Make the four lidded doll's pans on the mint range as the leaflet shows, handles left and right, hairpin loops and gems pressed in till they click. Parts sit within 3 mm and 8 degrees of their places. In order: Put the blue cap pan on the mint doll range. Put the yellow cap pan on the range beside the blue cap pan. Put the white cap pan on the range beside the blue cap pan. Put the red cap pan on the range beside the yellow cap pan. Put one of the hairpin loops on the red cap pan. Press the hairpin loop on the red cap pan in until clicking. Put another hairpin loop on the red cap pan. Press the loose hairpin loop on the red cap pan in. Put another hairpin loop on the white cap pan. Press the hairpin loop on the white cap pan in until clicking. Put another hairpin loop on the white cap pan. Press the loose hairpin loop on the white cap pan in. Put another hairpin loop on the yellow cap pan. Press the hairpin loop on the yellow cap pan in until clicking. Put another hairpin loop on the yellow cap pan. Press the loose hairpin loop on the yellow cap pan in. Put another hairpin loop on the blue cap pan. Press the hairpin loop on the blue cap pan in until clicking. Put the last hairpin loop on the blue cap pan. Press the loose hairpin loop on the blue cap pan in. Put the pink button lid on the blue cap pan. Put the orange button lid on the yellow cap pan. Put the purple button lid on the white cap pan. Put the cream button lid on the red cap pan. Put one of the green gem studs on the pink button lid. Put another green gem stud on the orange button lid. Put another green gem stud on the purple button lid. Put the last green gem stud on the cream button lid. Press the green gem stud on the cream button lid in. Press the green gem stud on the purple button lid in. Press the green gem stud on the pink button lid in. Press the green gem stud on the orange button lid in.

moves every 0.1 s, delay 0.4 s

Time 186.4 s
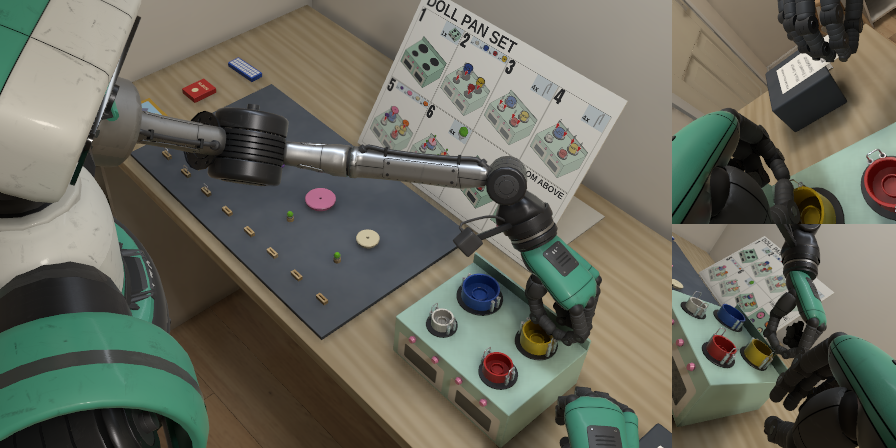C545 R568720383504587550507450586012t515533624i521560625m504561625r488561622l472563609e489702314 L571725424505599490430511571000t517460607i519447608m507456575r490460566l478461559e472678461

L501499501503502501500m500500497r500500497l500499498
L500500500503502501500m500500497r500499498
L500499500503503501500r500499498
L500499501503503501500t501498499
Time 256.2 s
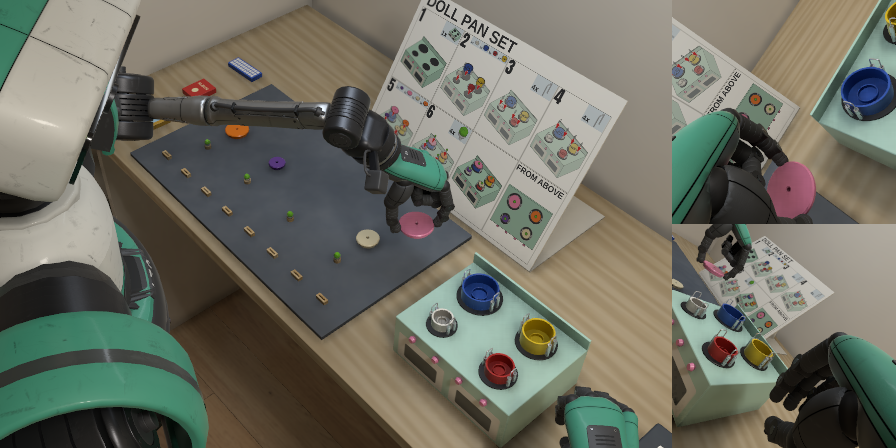C545 R568720383504587550507450586012t515533624i521560625m504561625r488561622l472563609e489702314 L531721470500600500402500482031t515486624i515425625m507455564r490459558l478458552e424685491

L521502475
L512507485500501499500
L505510494
L501508499
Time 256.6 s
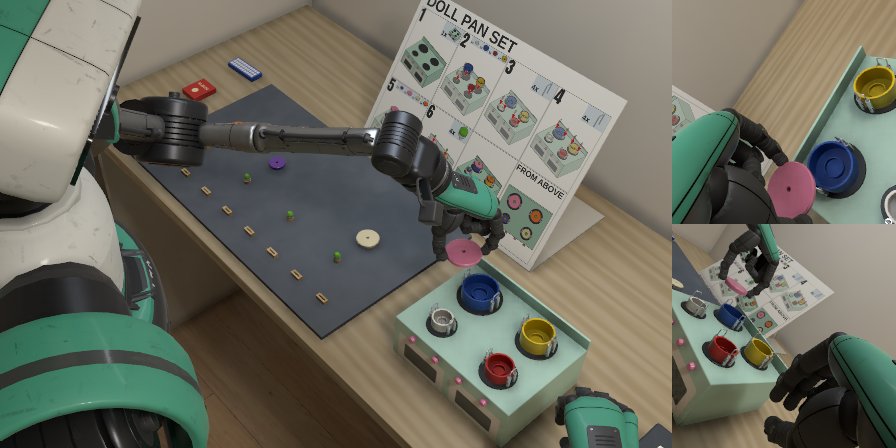C545 R568721383504587550507450586012t515533624i521560625m504561625r488561622l472563609e489702314 L546718453500600500402500482031t515486624i515425625m507455564r490459558l478458552e443689481

hold
hold
hold
L500501499501500501500
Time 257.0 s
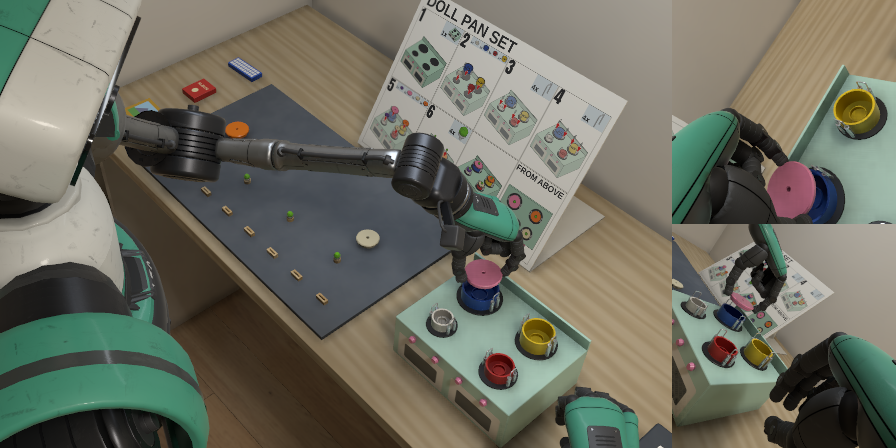C545 R568720383504587550507450586012t515533624i521560625m504561625r488561622l472563609e489702314 L551722448500600500402500483031t515486624i515425625m507455564r490459558l478458552e449690475

L500503499
L500506498501500501500
L499508499501500501500
L499508499
L500507500
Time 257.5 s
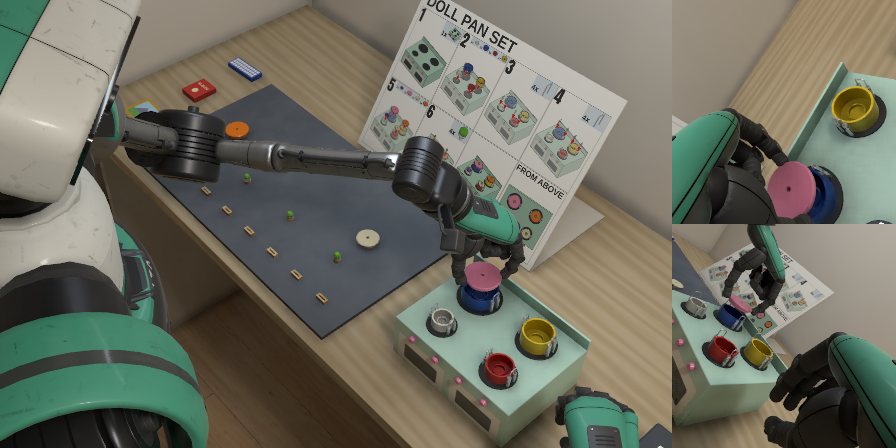C545 R568720383504587550507450586012t515533624i521560625m504561625r488561622l472563609e489702314 L551722447500600501402500483031t515486624i515425625m507455564r490459558l478458552e450690475

L500505500
L500504500t500494500i501506500r500499500
Lt500498500i500502500
Lt500501500i500499500r500501500
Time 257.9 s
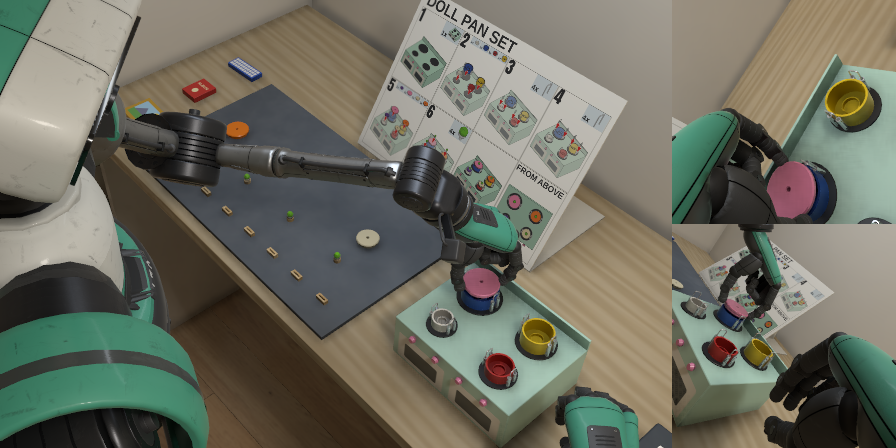C545 R568720383504587550507450586012t515533624i521560625m504561625r488561622l472563609e489702314 L551725447499600502402499483031t515486624i515425625m507455564r490459558l478458552e449691474

Lt500501500i500499500r500501500
Lt500502500i500498500
Lt500502500i500498500
Lt500505500i500494500m500500502r500500501l500501501
Lt500503500i500494500m500501505r500500503l500501504
Lt500501500m500501507
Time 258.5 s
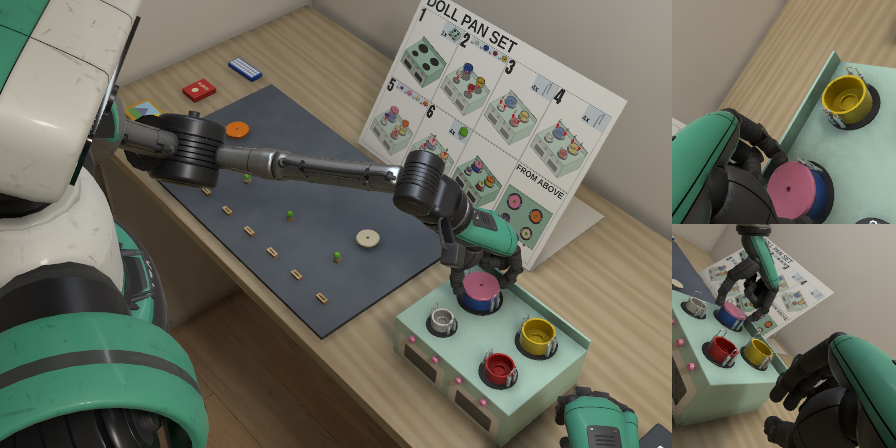C545 R568720383504587550507450586012t515533624i521560625m504561625r488561622l472563609e489702314 L551727447499600502402499483035t515488625i515422625m507455564r490459558l478459552e449691474

Lm500501507l500500503
Lr500500502
Ll500500502
Lm500500501r500500502
Lr500500502
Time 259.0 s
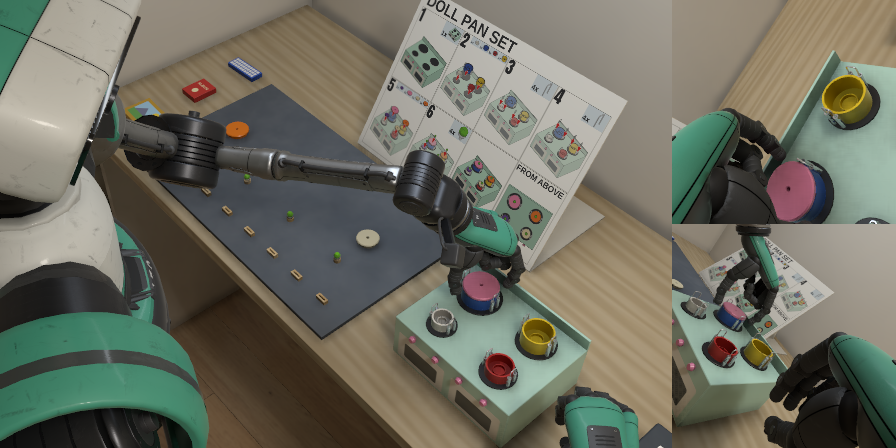C545 R568720383504587550507450586012t515533624i521560625m504561625r488561622l472563609e489702314 L551727447499600502402499483040t515491625i515416625m507456570r490459560l478460556e449691474

Lr500500502l501500501
L500499500r500500502
L500494500r500500502
L499487500500499500500l500501501
L497481503500498500500r500501501
L494479507500497500500t500498500i500502500
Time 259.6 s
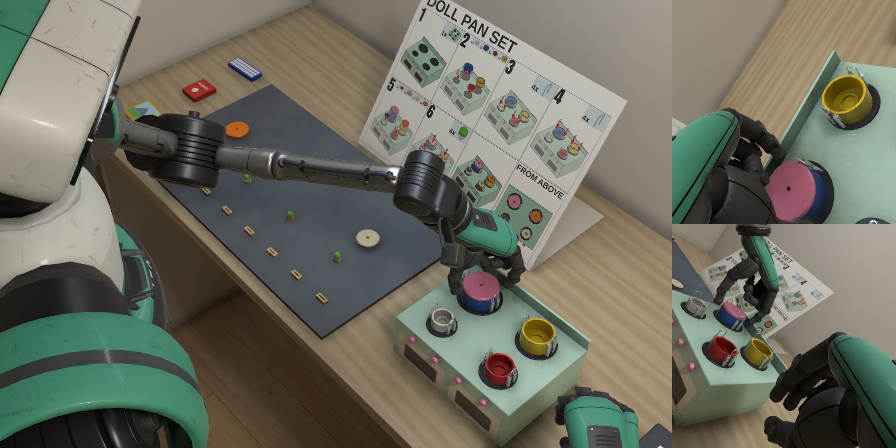C545 R568720383504587550507450586012t515533624i521560625m504561625r488561622l472563609e489702314 L551727447499600502402499483039t515491625i515416625m507457574r490459564l478460558e449691474

L487485516500495500500t500497500i500504500
L479493525500494500500t500499500i500501500
L471499533500494500500t500497500i500503500l501500500
L467501539500494500500t500500499i500499500e464494524
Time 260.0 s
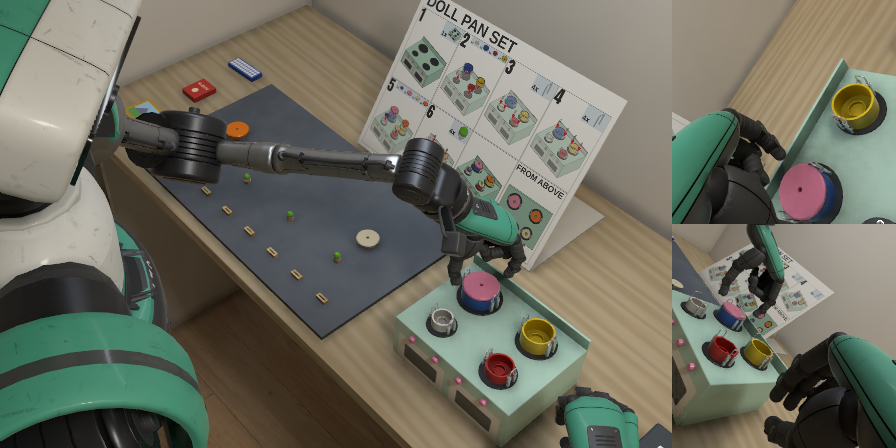C545 R568720383504587550507450586012t515533624i521560625m504561625r488561622l472563609e489702314 L550721448499600502402499481039t515491625i515416625m507457574r490460565l478461559e450690475

L465504541500493501500t501500500e461491524
L465507540499493501500t500501500e460491521
L466509539499493500500e460489519
L466509539500492500500
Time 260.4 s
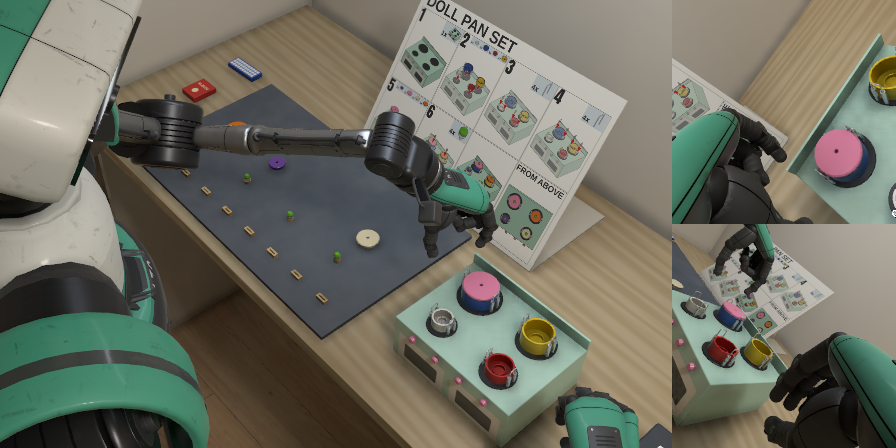C545 R568721383504587550507450586012t515533624i521560625m504561625r488561622l472563609e489702314 L540718460499600502404500472035t515488625i515419625m507457574r490460566l479461559e441690481

L466509540500492500500
L466510540500493501500
L466510540500493501500
L465510540500493500500
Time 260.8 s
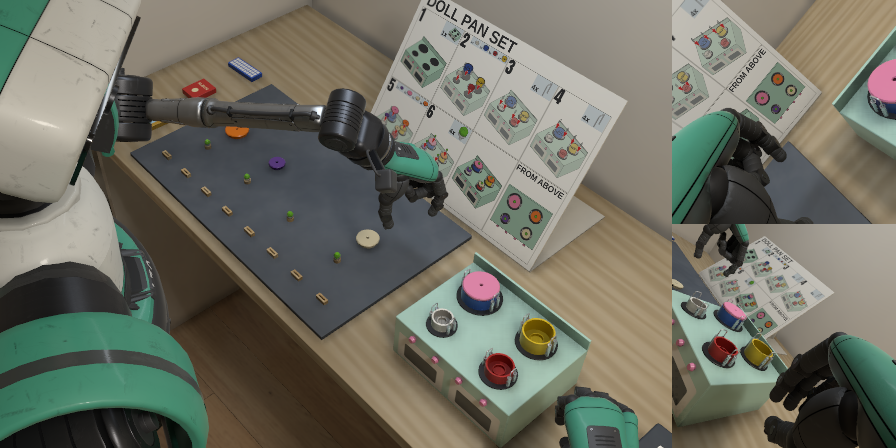C545 R568721383504587550507450586012t515533624i521560625m504561625r488561622l472563609e489702314 L523722479499600501408500460036t515489624i515418625m507457574r490460566l479461559e419684492

L465510540500493500500
L465510540500492500500
L466510539500492500500e482448512
L468509537500493500500e496431515
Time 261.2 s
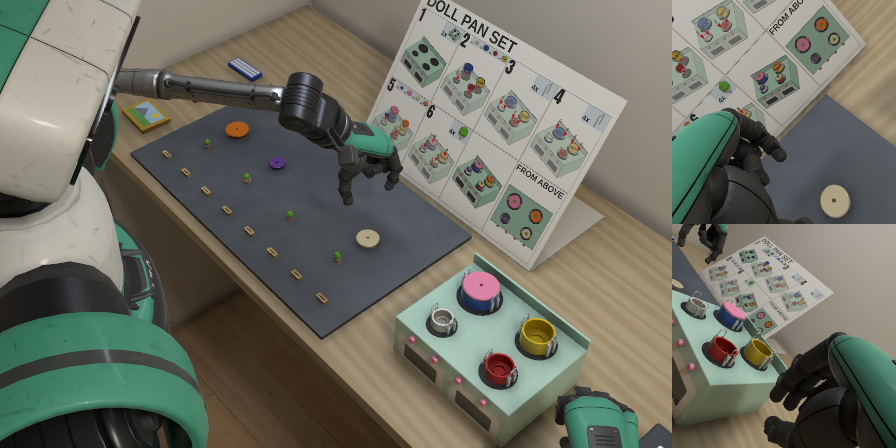C545 R568720383504587550507450586012t515533624i521560625m504561625r488561622l472563609e489702314 L510725494499600501412500452036t515489624i515418625m507457574r490460566l479461559e407676497

L470508535500494500500e513422512
L470509534500494501500
L468507536500493501500
L466508539500493500500
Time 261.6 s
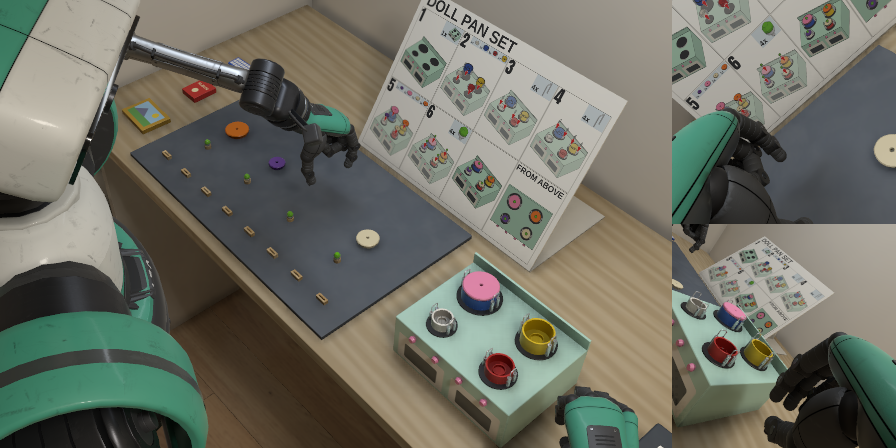C545 R568720383504587550507450586012t515533624i521560625m504561625r488561622l472563609e489702314 L496730511500600501418500443036t515489624i515418625m507457574r490460566l479461559e395658502

L465509540500493500500
L465510539500493500500
L465510539500493500500
L466510539500493500500
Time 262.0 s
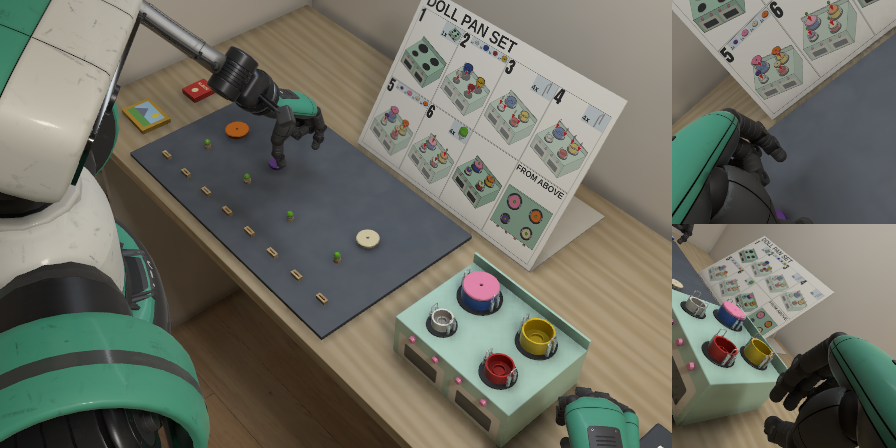C545 R568721383504587550507450586012t515533624i521560625m504561625r488561622l472563609e489702314 L481734529500600501425500434036t515489624i515418625m507457574r490460566l479461559e400629505

L467509537500493500500
L469509534500493500500
L476507528500494500500
L484504519
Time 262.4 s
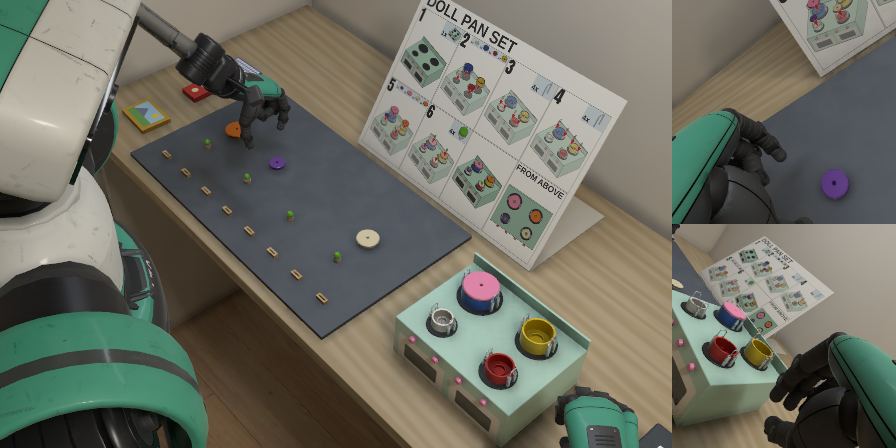C545 R568720383504587550507450586012t515533624i521560625m504561625r488561622l472563609e489702314 L466739546500600500432500427036t515489624i515418625m507457574r490460566l479461559e398628504

L492502510501498501500
hold
hold
hold
